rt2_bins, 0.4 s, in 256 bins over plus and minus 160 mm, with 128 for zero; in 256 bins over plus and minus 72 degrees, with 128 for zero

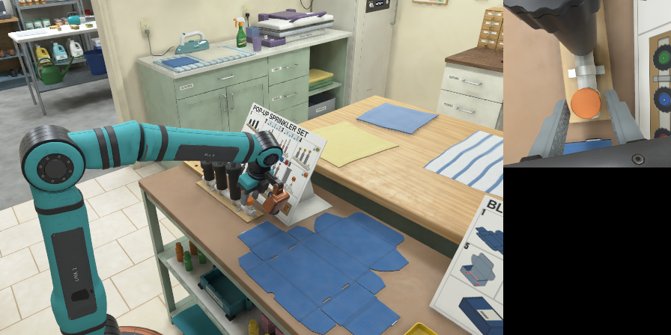R 585 -214 70, 11 34 -93, 96 -29 0, 41. Base. Camera -327 -784 793, 74 45 -49, 50 -87 -4

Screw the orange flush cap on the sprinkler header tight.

0 128 128 128 128 128 146 161 128 128 128
